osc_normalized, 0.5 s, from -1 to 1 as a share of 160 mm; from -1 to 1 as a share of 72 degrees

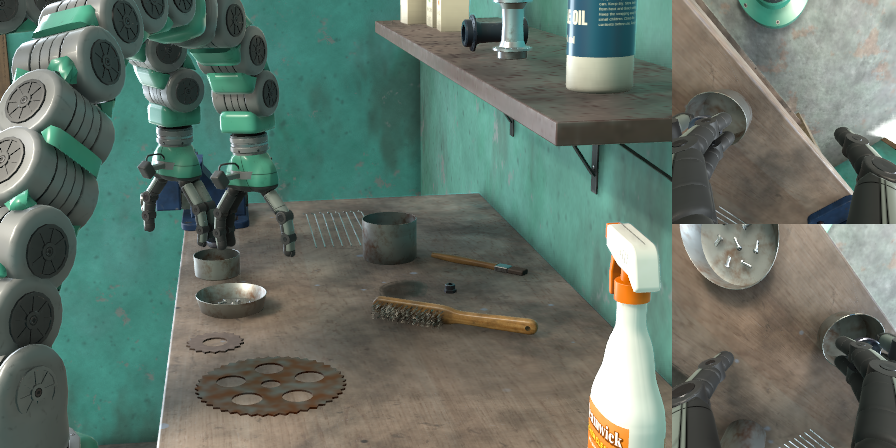R 663 -107 947, -1 -4 -100, 2 100 -4, 112, tips 0 -65 145, 12 64 147, -12 65 146. L 664 63 947, -1 4 -100, 2 100 4, 113, tips 0 65 146, 12 -65 146, -12 -64 147. Camera -682 -1196 1423, 80 55 -25, 57 -82 -2

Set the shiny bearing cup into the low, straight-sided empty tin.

[0.001, -0.007, -0.099, 0.000, 0.000, 0.000, -0.90, 0.000, 0.000, 0.000, 0.000, 0.000, 0.000, 0.000, -0.009, 0.001, 0.004, 0.007, -0.099, 0.000, 0.000, 0.000, -0.90, 0.000, 0.000, 0.000, 0.000, 0.008, 0.003, 0.000, 0.000, 0.000]
